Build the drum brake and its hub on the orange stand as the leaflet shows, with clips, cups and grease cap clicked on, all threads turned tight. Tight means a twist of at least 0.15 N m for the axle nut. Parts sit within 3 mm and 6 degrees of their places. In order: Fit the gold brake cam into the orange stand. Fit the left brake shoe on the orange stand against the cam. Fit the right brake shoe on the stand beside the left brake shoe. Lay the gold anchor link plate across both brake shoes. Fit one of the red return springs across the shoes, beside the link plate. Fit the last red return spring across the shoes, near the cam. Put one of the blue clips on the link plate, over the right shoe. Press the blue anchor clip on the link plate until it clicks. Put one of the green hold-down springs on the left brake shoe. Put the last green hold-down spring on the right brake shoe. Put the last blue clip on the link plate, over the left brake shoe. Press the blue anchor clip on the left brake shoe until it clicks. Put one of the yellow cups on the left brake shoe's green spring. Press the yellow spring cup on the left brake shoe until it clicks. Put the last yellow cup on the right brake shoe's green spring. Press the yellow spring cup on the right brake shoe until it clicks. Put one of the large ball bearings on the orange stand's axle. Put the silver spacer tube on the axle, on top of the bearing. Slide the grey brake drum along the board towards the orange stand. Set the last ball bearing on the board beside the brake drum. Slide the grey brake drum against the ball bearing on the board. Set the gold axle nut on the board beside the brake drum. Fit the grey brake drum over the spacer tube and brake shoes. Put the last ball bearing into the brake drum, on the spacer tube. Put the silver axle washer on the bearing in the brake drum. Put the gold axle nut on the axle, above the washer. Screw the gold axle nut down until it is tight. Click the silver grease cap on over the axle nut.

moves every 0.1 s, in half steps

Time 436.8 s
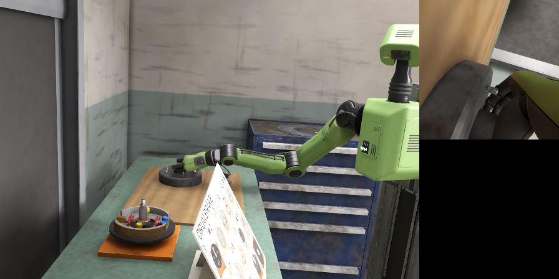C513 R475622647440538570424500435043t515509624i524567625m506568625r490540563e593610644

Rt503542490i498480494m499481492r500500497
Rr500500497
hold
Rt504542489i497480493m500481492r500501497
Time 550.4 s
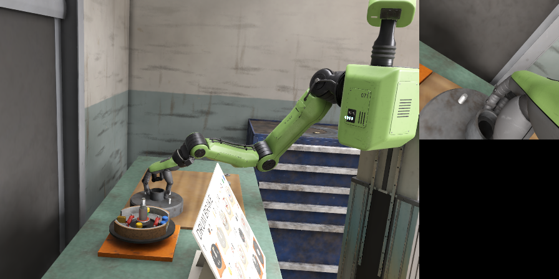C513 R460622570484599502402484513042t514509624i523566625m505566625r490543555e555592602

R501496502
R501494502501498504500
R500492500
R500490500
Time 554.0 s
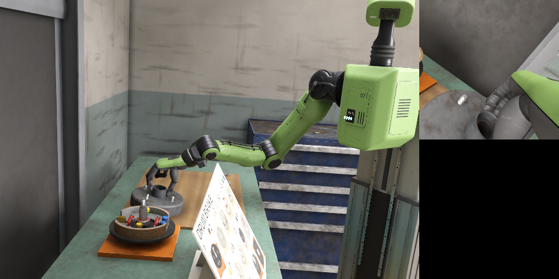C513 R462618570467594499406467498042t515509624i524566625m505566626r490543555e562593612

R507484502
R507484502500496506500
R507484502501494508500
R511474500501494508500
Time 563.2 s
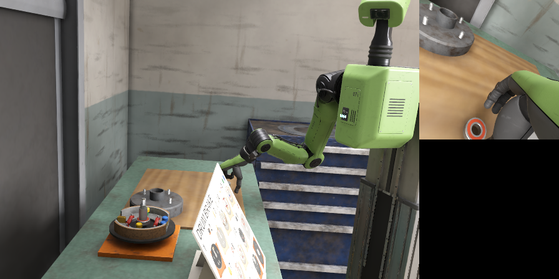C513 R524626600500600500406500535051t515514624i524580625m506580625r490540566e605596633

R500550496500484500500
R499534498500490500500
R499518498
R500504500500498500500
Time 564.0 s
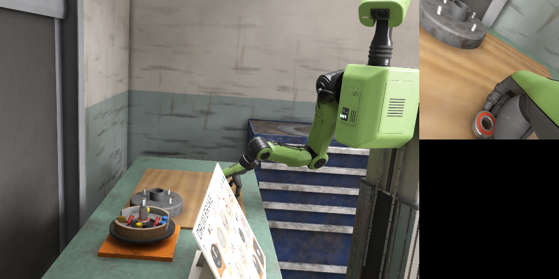C513 R524632599500600500404500529040t515518624i524573625m506573625r490540566e609596633

Rt500504500i500495500m500495500
Rt500504500i500497500m500497500
Rt500504500
Rt500505499m500498499
Rt501516496i499493498m500492497r500500497
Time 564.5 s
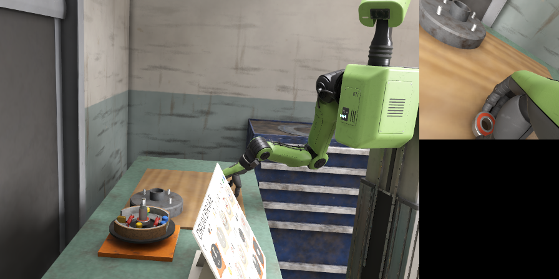C513 R524632599500600500404500529035t515521624i524571625m506571625r490540566e609596633

Rt502526493i499488497m500488496
Rt502522494m500489496r500500497
Rt502520495m500488497r500500497
Rt501518496i498490498m499489497r500500497
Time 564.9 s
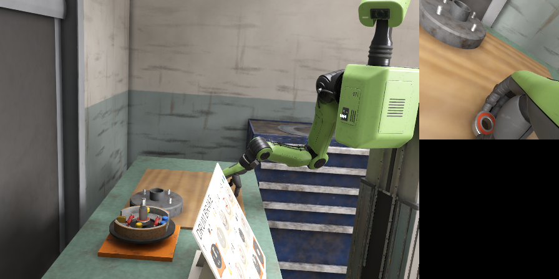C513 R524632599500600500404500529032t515522624i524569625m507570625r490540562e609596633

Rt501517496i498491498m499491497r500500497
R499498498t501514497i499493499m500493498r500500497
R499484498500502500500t501512498i500494499m500494498
R494470491t501510498i500495499r500501498
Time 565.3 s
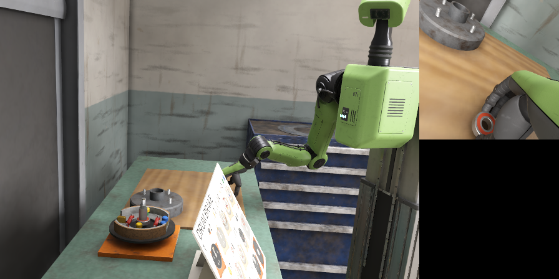C513 R524630599500600500405500530033t515522624i524570625m506570625r490540558e609596633

R470474467500494500500t501509498m500495498r500501498
R445484436501480497500t500508499i499496499
R433492417500472496500m500496499r500501499
R432494409499468498500t501510498
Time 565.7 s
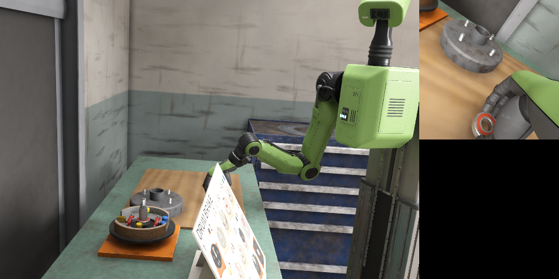C513 R514627587502600500402502518034t515521625i524569625m506570625r490541557e599603617

R437492406498464501500t501511498m500495499r500502499
R444488408499464503500
R457494424499472503500t501510498
R472502445499480503500
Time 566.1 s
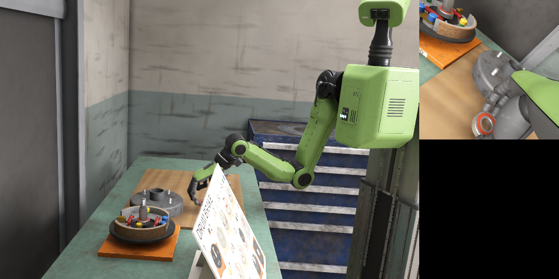C513 R502625569501600500400501493034t515522624i524570625m506570625r490543556e588605597

R488504470499490503500
hold
R502500499
hold
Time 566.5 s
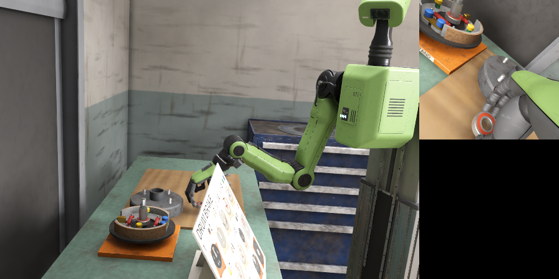C513 R500626565500600500401500489034t515522624i524570625m506570626r490543556e587605594

R499502498
R499514496503496501500
R500528494503492501500
R500528496
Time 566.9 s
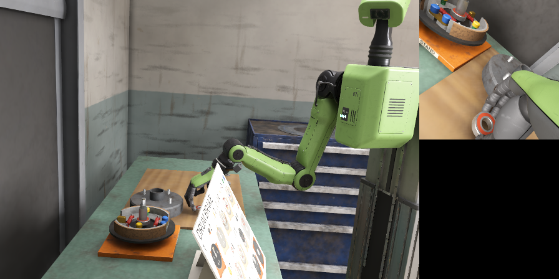C513 R500630564500600501401500485034t515522624i524570625m506570626r490543556e588606594

R501520497500498500500
R500510500
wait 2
R500500500
Rt500507499m500496499
Rt500502500i500499500m500499500
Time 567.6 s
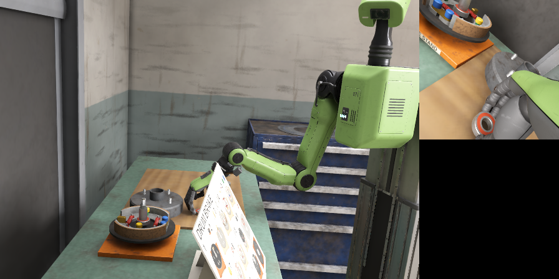C513 R500632564500600501401500485034t515521624i524570625m506570626r490543556e589606594

Rt500499500i500501500m500501500
Rt500498500i500502500m500502500
Rt500497500i500504500m500503500
Rt500497500m500504500
Rt500498500i500503500r500499502
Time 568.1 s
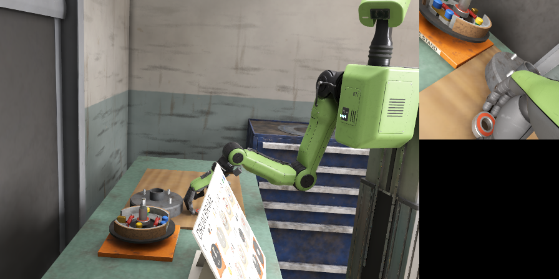C513 R500632564500600501401500485041t515518625i524574626m506574626r490543556e589606594

Rt500500499r500499505
R500496500t500501500r500499505
R500476500r500499505
R498452501500502500500t500496501i500504500m500504500r500499505
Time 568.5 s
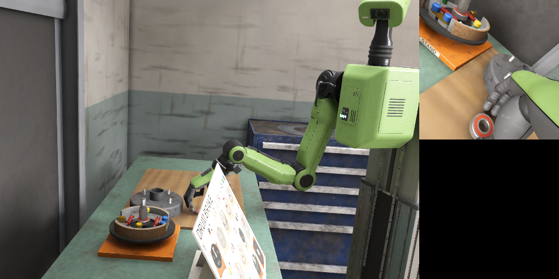C513 R500628564500600501401500485043t515518624i524575625m506576626r490542562e588606594

R487428499500504500500t500488500i500513500m500512500r500498504
R470416499501506497500t500485500i500515500m500515500r500499503
R441424502500510496500
R415444508502514493500
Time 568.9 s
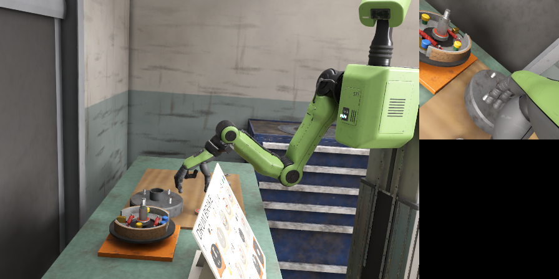C513 R490612564502600501400502492073t515503625i524590626m507591626r490540566e575602591

R399468512502516493500
R393486517500516494500
R393498523500518494500
R399504527498518494500
